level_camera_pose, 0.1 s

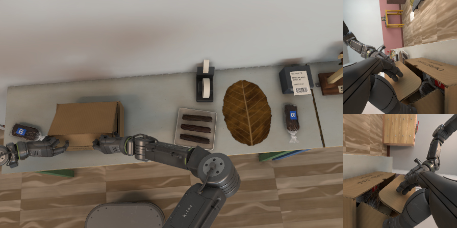R -253 1072 201, -43 66 62, -87 -11 -48, 57, tips 14 3 105, 19 71 106, 5 75 105, -8 34 51, -18 34 45. L -430 1072 192, 37 65 66, -91 11 40, 59, tips 13 -1 104, 20 -73 105, 5 -73 105, -8 -34 53, -18 -33 48. Base. Camera 1231, -1 96 26, 100 1 0
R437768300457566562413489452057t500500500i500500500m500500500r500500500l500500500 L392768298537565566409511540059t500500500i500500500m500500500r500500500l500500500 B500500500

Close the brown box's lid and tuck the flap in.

R436769300461566565411492455044t499503500i500502500m500498500r500501501l500499501 L392769298533566567408508538045t500496501i500501499m500500501r500500501
